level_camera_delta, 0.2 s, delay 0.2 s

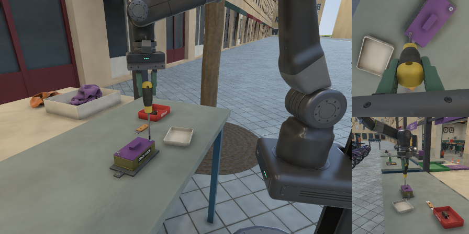R -91 174 638, 0 100 2, -96 0 -27, 31. Base. Camera 404, 0 38 93, 100 0 0

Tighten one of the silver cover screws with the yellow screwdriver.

R498500499500403500469 B500500500
